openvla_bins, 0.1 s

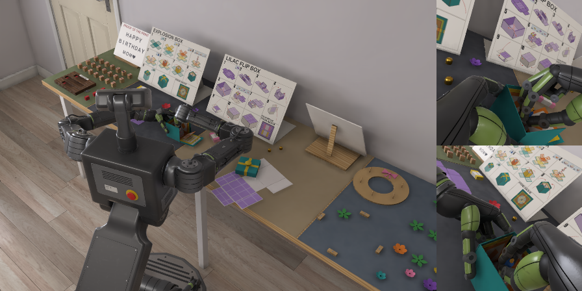R -190 -96 2150, -17 62 77, 3 -78 63, 2, tips 16 37 123, 23 50 124, 6 57 125, -10 43 56, -21 42 51. L -209 -94 2174, 73 66 -16, -60 51 -61, 91, tips 15 5 125, 24 -103 125, 6 -98 126, -10 -40 64, -21 -39 58. Base. Camera 1340, -1 -78 -63

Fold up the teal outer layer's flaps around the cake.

128 128 128 128 128 128 0 128 128 128 128 128 128 128 128 128 128 128 128 128 128 128 128 128 128 127 129 129 166 128 130 128 128 128 128 128 128 128 128 128 127 128 128 128 128 128 128
